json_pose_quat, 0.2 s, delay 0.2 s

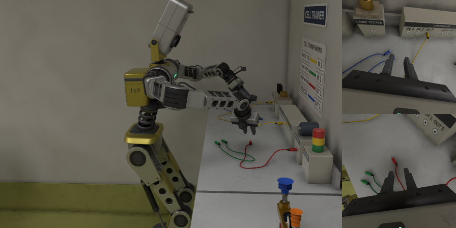R 457 -203 89, 24 57 -79, 92 -39 -1, 28. L 479 225 138, 66 -18 -73, -26 -97 0, 28. Base. Camera 353 -1710 600, -15 95 -27, 99 14 -5
{"right": {"position": [0.457, -0.203, 0.089], "rotation": [0.181, -0.790, -0.520, -0.269], "gripper": 0.028}, "left": {"position": [0.479, 0.225, 0.138], "rotation": [0.048, 0.921, -0.122, 0.366], "gripper": 0.028}, "base": [0.000, 0.000, 0.000]}

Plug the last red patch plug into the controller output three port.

{"right": {"position": [0.462, -0.178, 0.068], "rotation": [0.198, -0.713, -0.634, -0.225]}, "left": {"position": [0.441, 0.281, 0.151], "rotation": [0.068, 0.907, -0.158, 0.384]}}
